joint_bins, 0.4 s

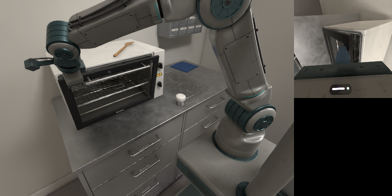R joints -68 27 -16 83 -33 51 -18, 502 453 1199, 65 0 -76, 76 0 65, 0. Torso joints 574. Camera -58 503 1444, 69 -48 -55, -58 -81 -2

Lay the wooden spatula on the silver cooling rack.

146 139 135 104 142 135 105 1 128
